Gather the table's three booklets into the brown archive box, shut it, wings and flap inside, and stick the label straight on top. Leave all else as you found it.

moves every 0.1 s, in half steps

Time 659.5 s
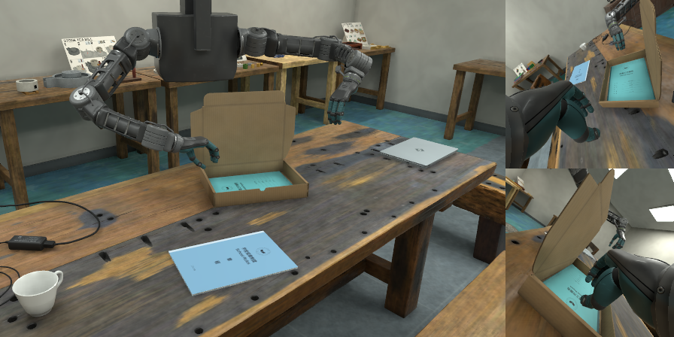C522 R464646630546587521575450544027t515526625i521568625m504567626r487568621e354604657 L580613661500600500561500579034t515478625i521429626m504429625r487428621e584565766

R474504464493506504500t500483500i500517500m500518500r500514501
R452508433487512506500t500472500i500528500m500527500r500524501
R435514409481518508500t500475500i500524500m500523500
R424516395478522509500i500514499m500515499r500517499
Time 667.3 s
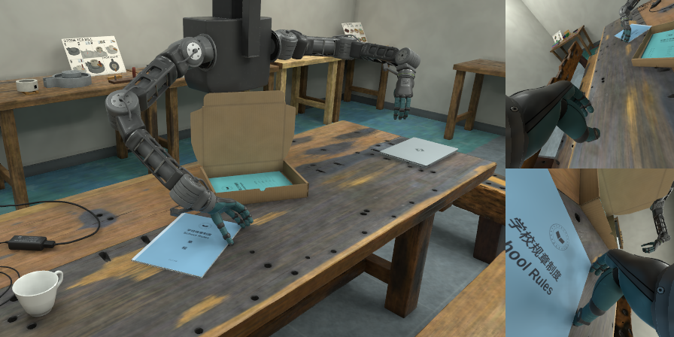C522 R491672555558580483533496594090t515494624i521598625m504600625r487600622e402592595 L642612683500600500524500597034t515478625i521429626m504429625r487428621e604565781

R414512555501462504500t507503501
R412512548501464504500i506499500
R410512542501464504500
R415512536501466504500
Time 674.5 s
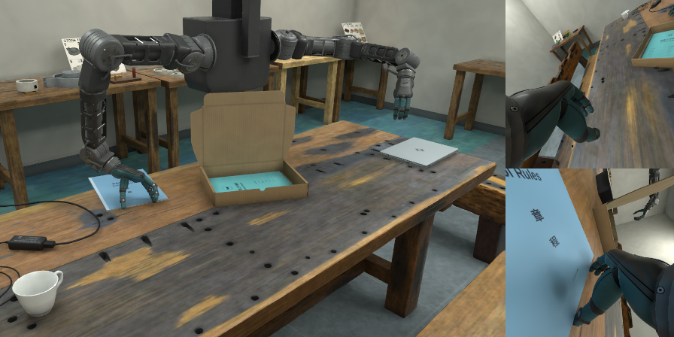C522 R409673599531580448589496545089t515495624i522599626m504599625r487600622e391548595 L642612683500600500524500597034t515478625i521429626m504429625r487428621e604565781

hold
hold
R498502507
R501492502i504498501
R505468494
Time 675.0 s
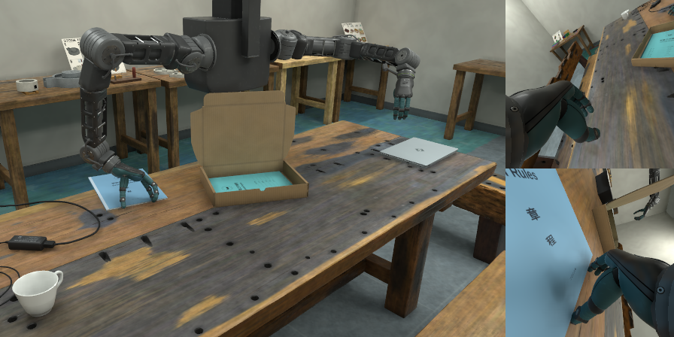C522 R409671600530580449589496545088t522495625i525597627m504599625r487600622e392547595 L641613683500600500524500597034t515478625i521429626m504429625r487428621e604565781

R507444488t505501500i499500500
R506440486t496499500i497502499
R503454491t492498500i496502499
R502476499t492499500
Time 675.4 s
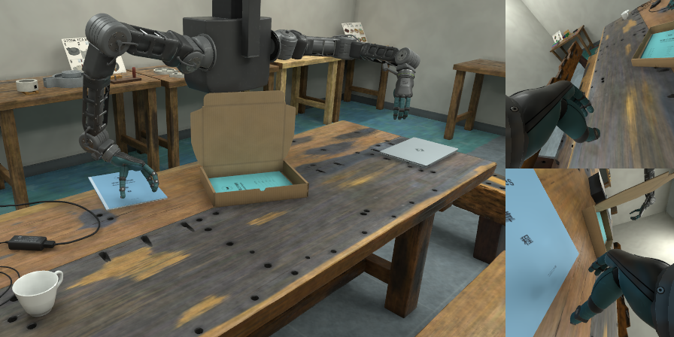C522 R410661597529581449589496545090t518494625i522599626m504599625r487600622e397537593 L642612683500600500524500597034t515478625i521429626m504429625r487428621e604565781

R501492502
hold
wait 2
R500500500 B499500499
B493500492
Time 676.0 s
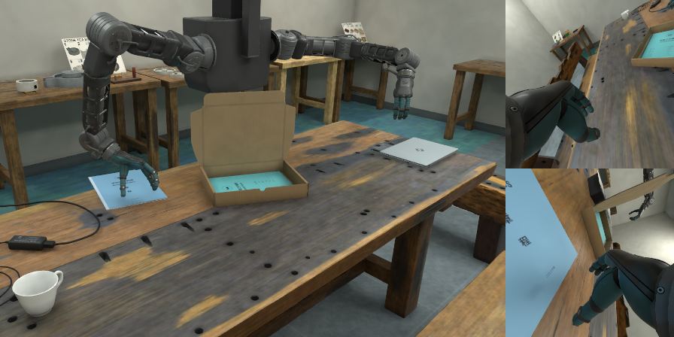C522 R410660598530581449589496545089t516495625i521599626m504599625r487600622e398536593 L642612683500600500524500597034t515478625i521429626m504429625r487428621e604565781

B482500479
B468500462
B455499448
B444497437
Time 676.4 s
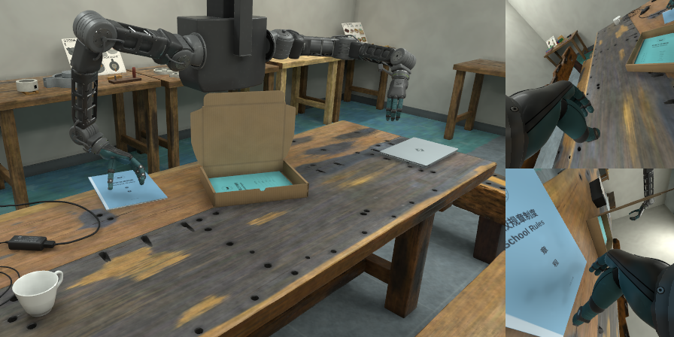C522 R393660613525581446593496537089t515495625i521599626m504599625r487600622e379536610 L631612676500600500534500594034t515478625i521429626m504429625r487428621e602565777

B438494429
B435491425
B436487425
B440484429
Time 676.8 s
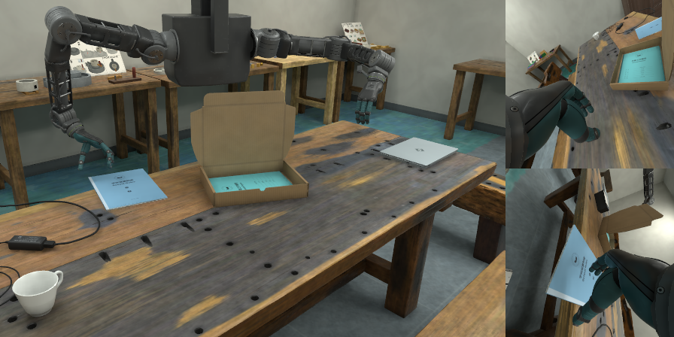C522 R354660651513581442599496516089t515495625i521599626m504599625r487600622e341536651 L600613663500600500553500585034t515478625i521429626m504429625r487428621e594565768

B447484436
B457485447
B469487460
B482491475
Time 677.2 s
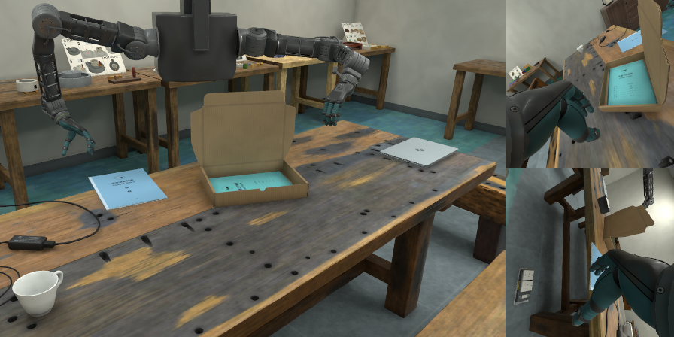C522 R328660683504581441600496501089t515495625i521599626m504599625r487600622e315536684 L573613656500600501565500576034t515478625i521429626m504429625r487428621e584565760

hold
hold
hold
hold
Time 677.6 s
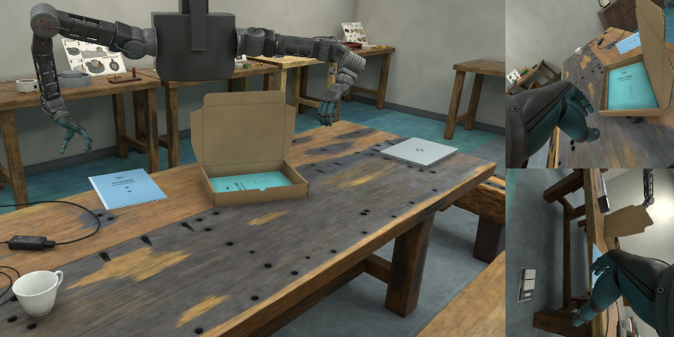C522 R327660685503580441600496499089t515495625i521599626m504599625r487600622e313536687 L571612654500600500567500575034t515478625i521429626m504429625r487428621e583565759

hold
hold
hold
hold
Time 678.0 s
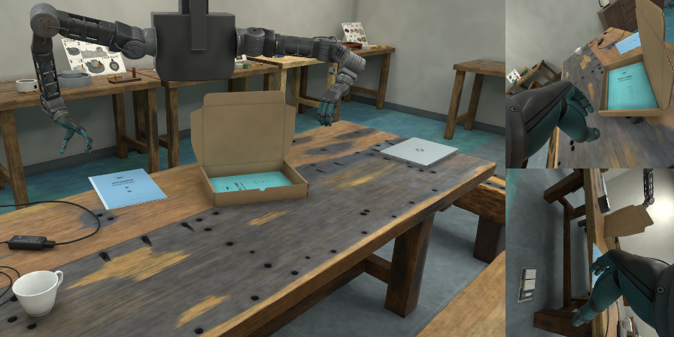C522 R326660686503581441600496499089t515495625i521599626m504599625r487600622e313536687 L571612654500600500567500575034t515478625i521429626m504429625r487428621e583565759

hold
R512506492503498489500t500506500i500493500m500492500r500492500
R530514481506494473500t500510500i500489500m500488500r500488500
R554526465510494451500t499509499i500490499m500488500r500488500
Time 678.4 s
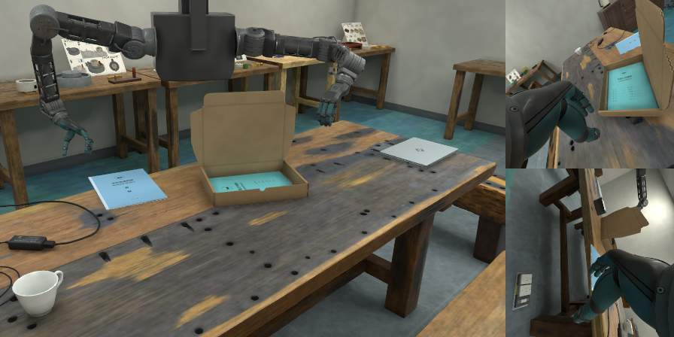C522 R329661684511581443599487501076t516501625i521592626m504592625r487592622e312539688 L570613654500600500567500575034t515478625i521429626m504429625r487428621e583565759

R574534455511494434500t499508499i500490499m500488500r500488500
R583540456506500425500t500510500i500489500m500488500r500488500
R583540462502510422500t500511500i500487500m500488500r500488500
R577540472497520421500t500511500i500488500m500489500r500489500
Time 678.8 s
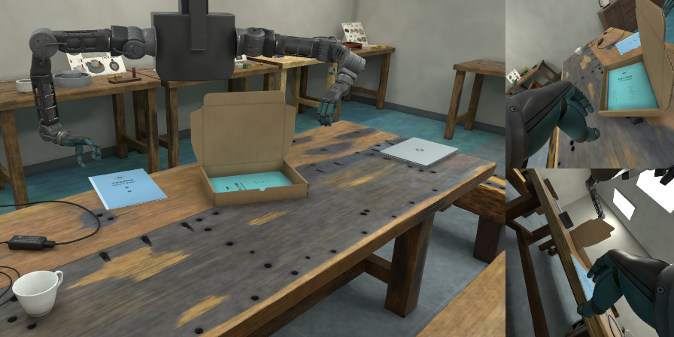C522 R346668675550568446581441499049t515513625i521577625m504576625r487577622e305561698 L570612654500600500567500575034t515478625i521429626m504429625r487428621e583565759

R571536480491526423500t500510500i500495500m500495500r500495500
R567532488486532427500t500508500i500496500m500496500r500496500
R565528493485538429500t501509498i500494499m500496499
R561524496482542432500t500503500i500498500m500499500
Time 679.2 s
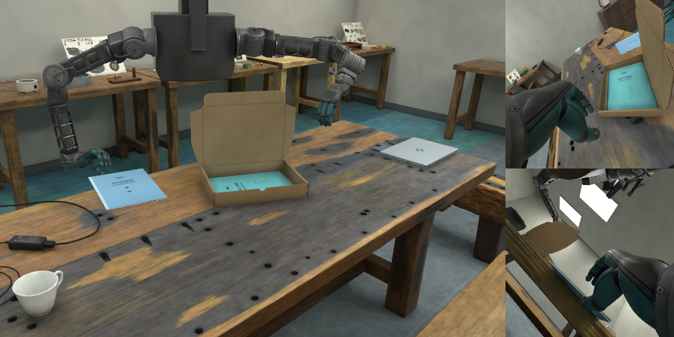C522 R360673672564531429538408493030t515524624i521569625m504569625r487570622e310594714 L570613654500600500567500575034t515478625i521429626m504429625r487428621e583565759

R554520500481542439500t501510498i500495499m500497499
R542514502484534455500t500498501i500502501m500501501
R528508504489524470500
R511502501495512485500t499495501e528528523
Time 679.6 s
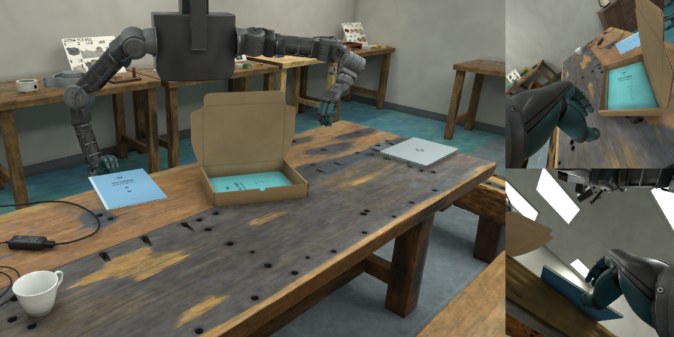C522 R369675671551502414502400500028t516526624i521569625m504569626r487570622e323615724 L571612654500600500567500575034t515478625i521429626m504429625r487428621e583565759

Rm500501500e510510514
R498500501500502500500
hold
hold
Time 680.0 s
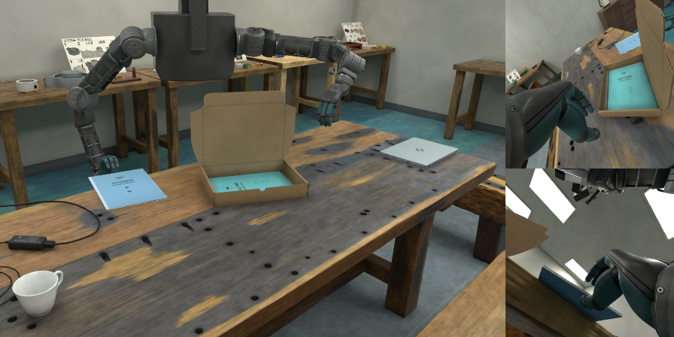C522 R369675671549500413500400500030t515525624i521569626m504570626r487570622e325616726 L570613654500600500567500575034t515478625i521429626m504429625r487428621e583564759

hold
hold
R504500493
R509500483
R518500469
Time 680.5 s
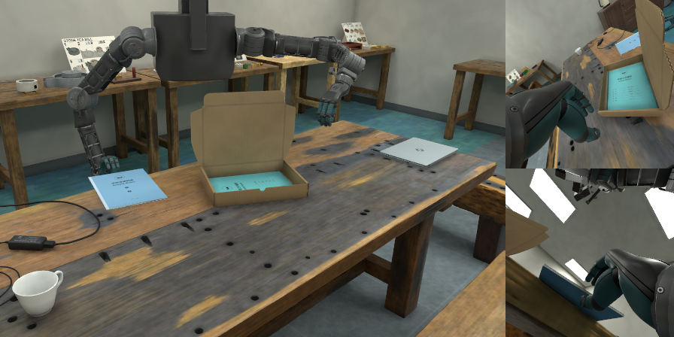C522 R370675670549500413500400500030t515525624i521569626m504570626r487570622e325616725 L570613654500600500567500575034t515478625i521429626m504429625r487428621e583564759

R521500460t500505500i500494500m500494500r500495500
R523500458
R520500463t500505500i500493500m500494500r500494500
R515500474t500504500m500496500r500496500
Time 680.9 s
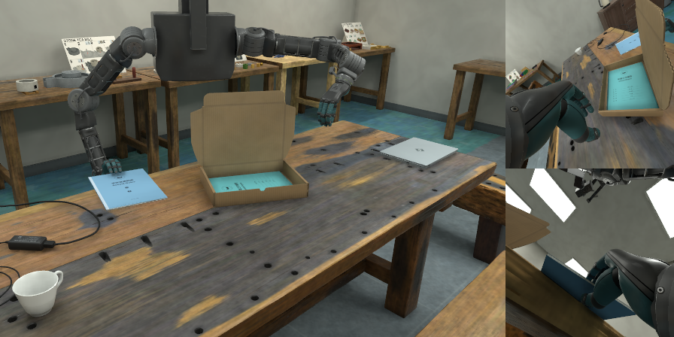C522 R374675662549500413500400500019t515529624i521563626m504564626r487564622e327618723 L570612654500600500567500575034t515478625i521429626m504429625r487428621e583564759

R510500484t500504499i500496499m500498499r500497500
R504500493t501513496i500491497m500495498
Rt500503499i500498499m500498499
R500500500t501507498i500496499m500497499
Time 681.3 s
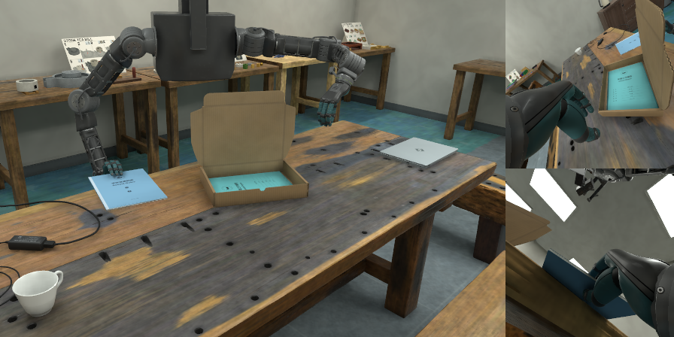C522 R376675660549500413500400500005t516538622i521556624m504559624r487562622e327619722 L570613654500600500567500575034t515478625i521429626m504429625r487428621e583564759

Rt499493502i500499501m500497501r500494500
Ri500499501
Ri500504501m500497501r500494500
Rm500495500r500494500
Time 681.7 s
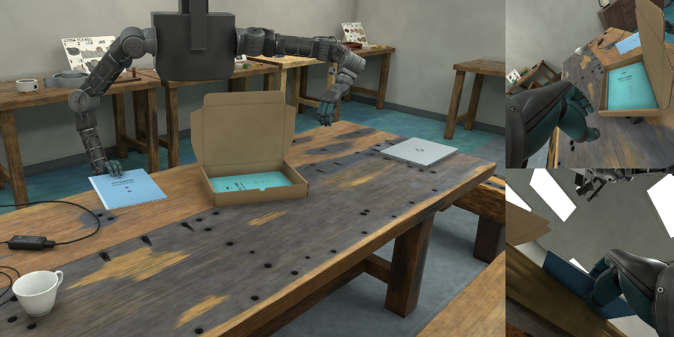C522 R376675660549500413500400500010t515532624i521557625m504556625r487556622e327619722 L570613654500600500567500575034t515478625i521429626m504429625r487428621e583564759

Rm500495500
Rt501509498i500495499m500498499r500497499
Rt503525491i499486495m500494496r501495498
Rt505537481i499478490m501490493r501494497
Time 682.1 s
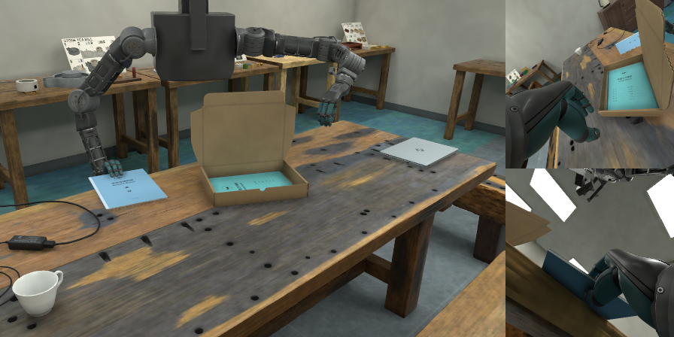C522 R376675660549500413500400500001t515538623i521554624m504554625r487554622e327618722 L570613654500600500567500575034t515478625i521429626m504429625r487428621e583564759

Rt505535480i499481490m501488493r502491496
Rt505535480i500481490m501487493
hold
hold
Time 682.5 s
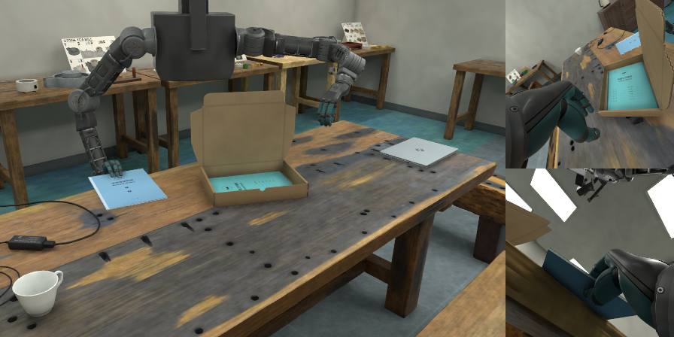C522 R376675659548500413500400501000t516540622i521553624m506553625r488553622e327619722 L570613654500600500567500575034t515478625i521429626m504429625r487428621e583564759

hold
R501488502
R501470502
R500444500
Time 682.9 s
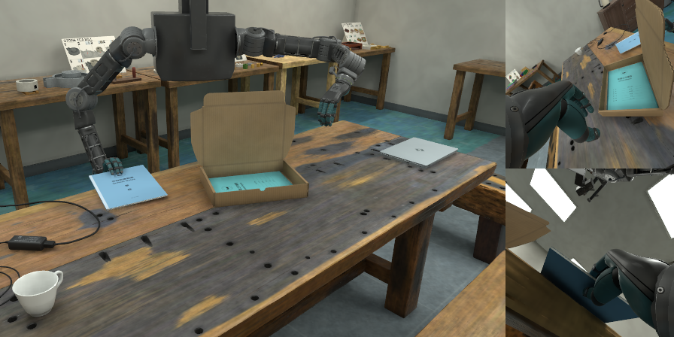C522 R376671660548500413500400500000t517539622i522553624m506553624r488552622e325616722 L571612654500600500567500575034t515478625i521429626m504429625r487428621e583564759

R499422496
R498410494500496500500e441428478
R500408487498488501500
R509410466494470500500
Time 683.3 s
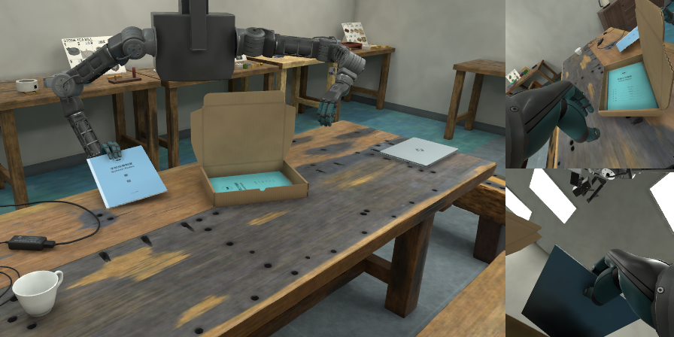C522 R376653658553500415501400500000t517541622i522555624m506553624r488551621e314602718 L570613655500600500567500575034t515478625i521429626m504429625r487428621e583565759

R518412442492450500500
R529414422489432505500t502532482i498478489r500495498
R539416409487422512500
R551422401484424517500i498476488
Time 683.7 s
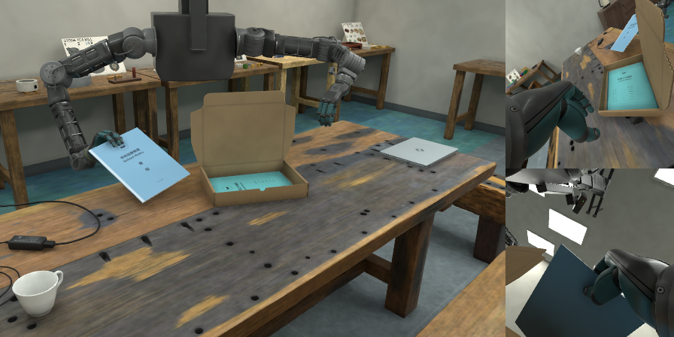C522 R384636643587500450506401509000t518542621i520556625m506552624r488548620e309590704 L570613654500600500567500575034t515478625i521429626m504429625r487428621e583565759

R565428397483432520500
R581438400484440517500i499475487r500499500
R593446407486448517500
R609458417490454514500
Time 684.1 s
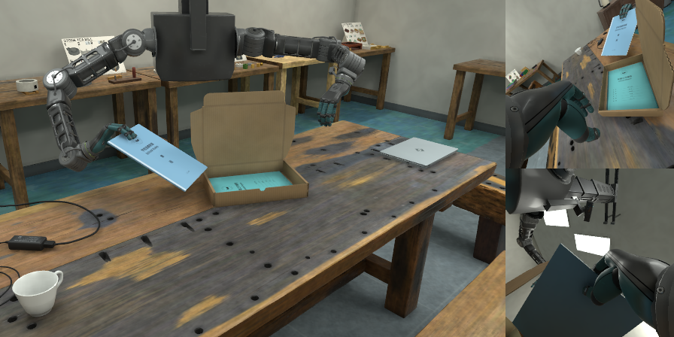C522 R402624625599510490512404524000t518542622i521556625m506552624r487549621e317596691 L570613654500600500567500575034t515478625i521429626m504429625r487428621e583565759

R618464427491456511500t500531483r501500499
R629470442497456509500
R633470456501458510500r501498499
R637472471503464511500r501496498
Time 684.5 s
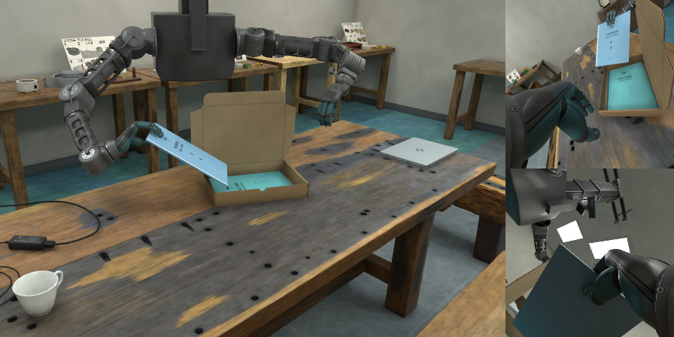C522 R429618615596518520512405529000t518542622i521556625m506552625r488550621e339604671 L570612654500600500567500575034t515478625i521429626m504429625r487428621e583565759

R638474485505470511500e606496430
R634484507507480508500
R628494528506490505500
R614516551505498503500
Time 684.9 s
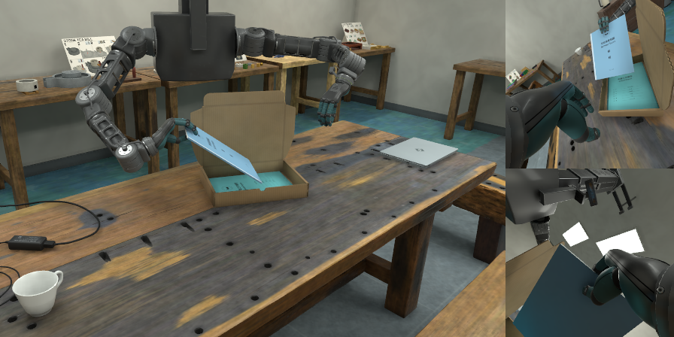C522 R456616619591523534514405527000t518542622i521556625m506552625r489549621e358605661 L570612654500600500567500575034t515478625i521429626m504429625r487428621e583565759

R597528565505502503500
R570532558503504503500t499530483r500498499
R542522544
R517512522
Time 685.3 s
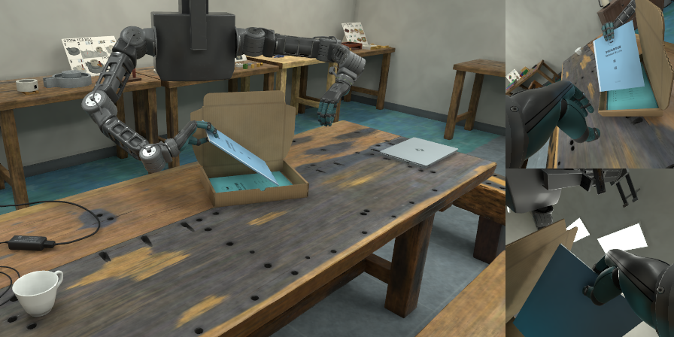C522 R469622629591524533516405525000t518542622i521556625m506552625r488549621e362609663 L570613654500600500567500575034t515478625i521429626m504429625r487428621e583565759

hold
hold
hold
R500500500501502498500
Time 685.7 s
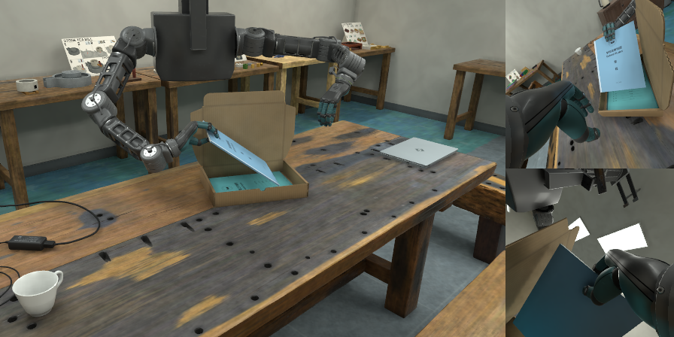C522 R469622629591524533516405525000t518542622i521556625m506552625r488549621e362610664 L570613654500600500567500575034t515478625i521429626m504429625r487428621e583565759

hold
R502498501499498498500t498530483i498474486
R507494504498492499500
R521498508496490501500
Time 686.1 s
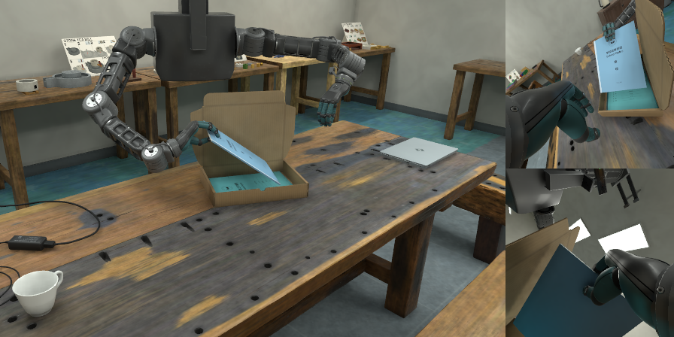C522 R470622630590524535515405526000t518542622i521556625m506552625r488549621e363610663 L570613654500600500567500575034t515478625i521429626m504429625r487428621e583565759

R536510514496490501500
R545524518498492499500
R549536517
R544544514
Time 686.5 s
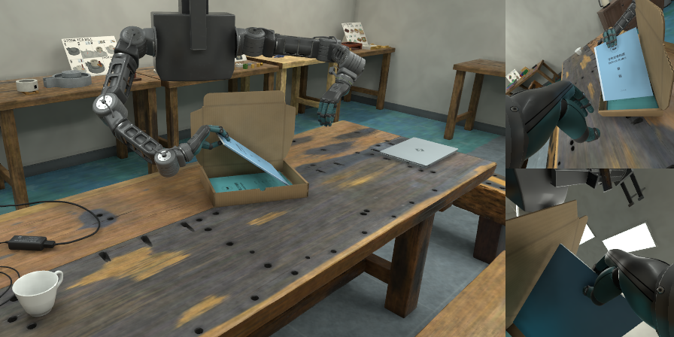C522 R479627634589525539514405528000t518542622i521556625m506552625r488549621e372611662 L570613654500600500567500575034t515478625i521429626m504429625r487428621e583565759

R535548510501500496500
R521548508t497530483
R509548503
R495548497498500507500
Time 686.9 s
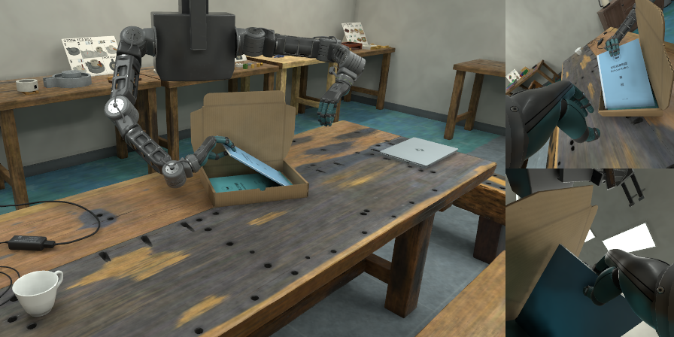C522 R483637635589524539513405528000t517542622i521556625m506552625r488550621e382614664 L571612654500600500567500575034t515478625i521429626m504429625r487428621e583565759

R486552496494500516500
R482554495494500523500
R482554495492500523500
R486548496492500523500t498517493i499487494m499494497r500499500
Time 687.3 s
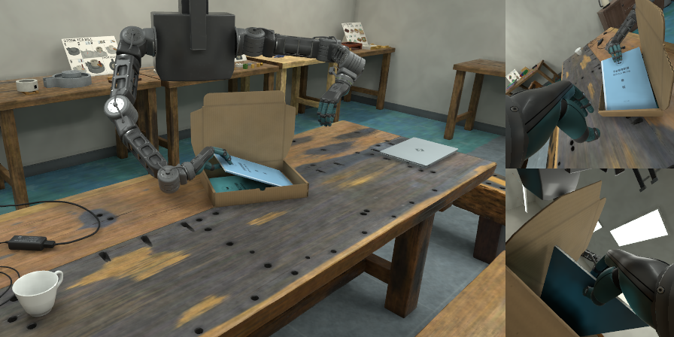C522 R480649634584538537527409532000t517540622i521554624m506552624r488549620e382613663 L570613654500600500567500575034t515478625i521429626m504429625r487428621e583565759

R491536497495500518500t500501499i500501500m500500501r500501500
R495524497497500511500t500500499i500503500m501503500r500503500
R498514501t500498499i501506501m501505501r500505500
R500506500497500503500t499492500i500512501m501514501r500511500
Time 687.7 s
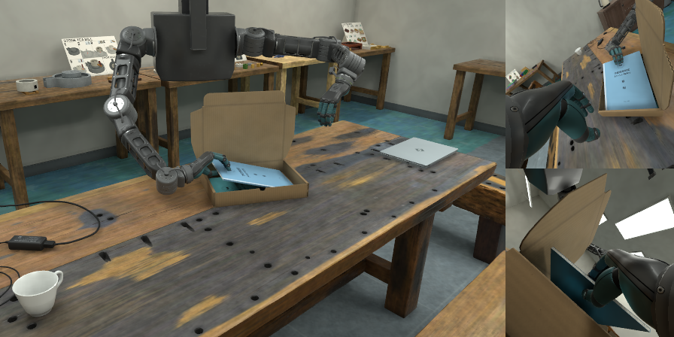C522 R479654634582545537533412534007t517535623i521559625m507556625r488553620e381613663 L570613654500600500567500575034t515478625i521429626m504429625r487428621e583565759

R498502499498500507500t498489501i500510501m500512500r500515501
R495500497495500518500t498490501m498509500r499513501
R491502497489500533500t498493501m499503500
R484502494486500544500m498501501
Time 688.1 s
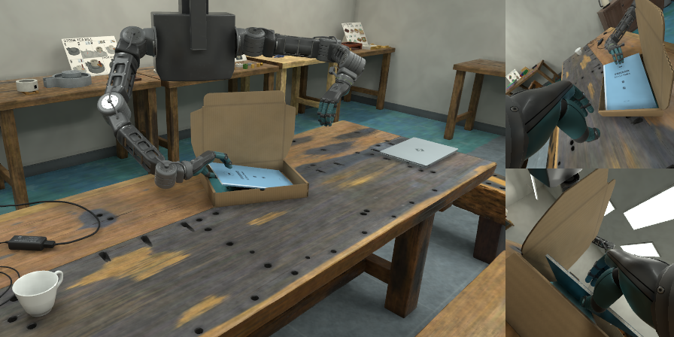C522 R477655633573560534547421539030t515522624i521567625m506567625r487567621e376610661 L571613654500600500567500575034t515478625i521429626m504429625r487428621e583565759

R479502492486500550500m499500500
R476498490485500548500t500501500m499500500
R474490489486500544500t500502500
R467476489490500535500t500504500
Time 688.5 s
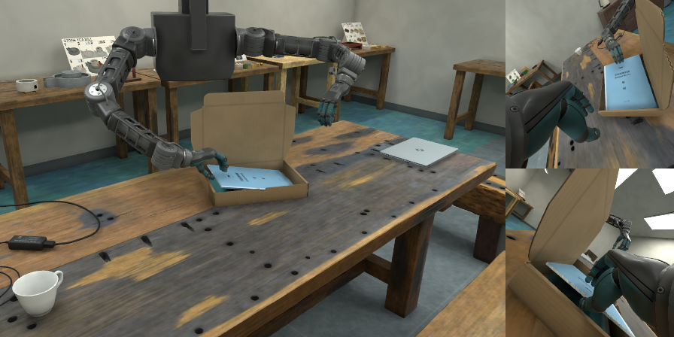C522 R471655631549583527570444545031t515521625i521567625m504567625r487568621e367599655 L570613654500600500567500575034t515478625i521429626m504429625r487428621e583565759

R463456488494500521500t500504500
R465452490497500509500t500504500
R473458494
R484474496e484478494
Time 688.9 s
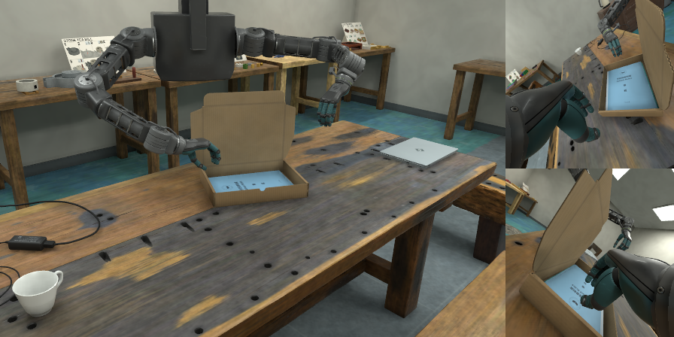C522 R464646629543587524573450546026t515526624i521567625m504567625r487568621e359591652 L570613654500600500567500575034t515478625i521429626m504429625r487428621e583565759

Re494486495
R499496498
hold
hold
hold
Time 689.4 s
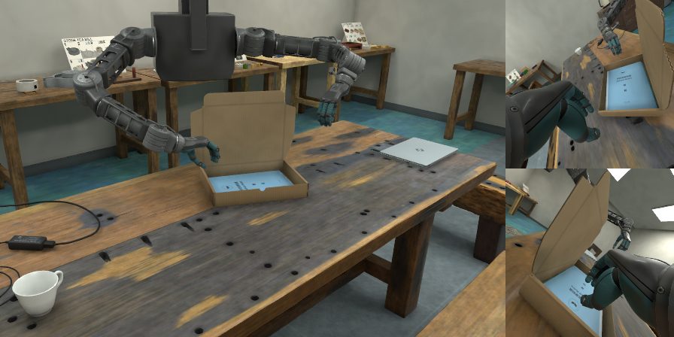C522 R464645629543587525573450546026t515526624i521567625m504567625r487568621e359589652 L570613654500600500567500575034t515478625i521429626m504429625r487428621e583565759

Le498514501
hold
Le498522499
Le498524499
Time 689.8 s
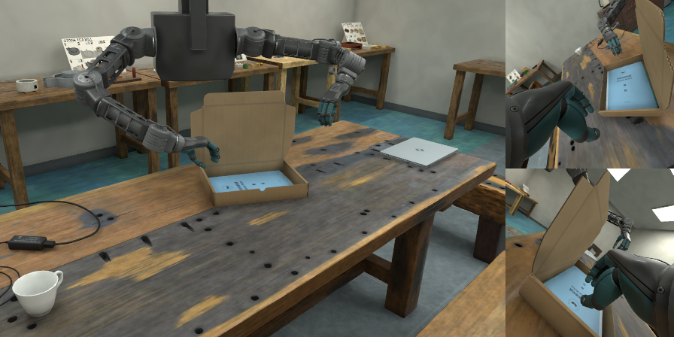C522 R464645629543587525573450546026t515526624i521567625m504567625r487568621e359589652 L571612654500600500567500575034t515478625i521429626m504429625r487428621e582567759

Le497526497
Le496528499
Le495530497
Le494534494
